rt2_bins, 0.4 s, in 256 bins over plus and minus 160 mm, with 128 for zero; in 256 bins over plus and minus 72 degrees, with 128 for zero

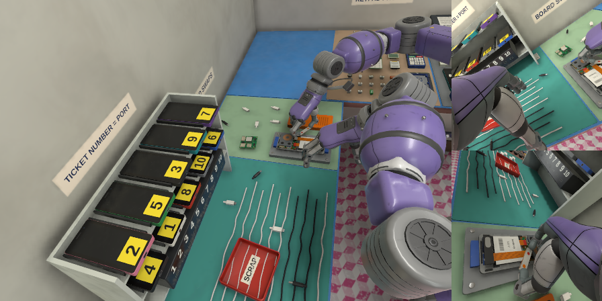R 523 -212 47, 0 0 -100, 65 76 0, 25, tips 17 19 107, 17 73 108, 6 44 67, -10 42 59. L 445 9 172, 0 0 -100, -100 0 0, 96, tips 15 12 123, 21 -106 124, 4 -106 125, -13 -107 122. Base. Camera 500 504 719, 28 -64 -71, -96 -25 -15

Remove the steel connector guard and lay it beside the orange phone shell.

0 111 107 128 128 128 72 229 128 128 128 128 128 128 128 128 130 128 127 129 128 128 128 128 128 128 0 128 128 128 128 128 128 128 128 128 128 128 128 128 128 128
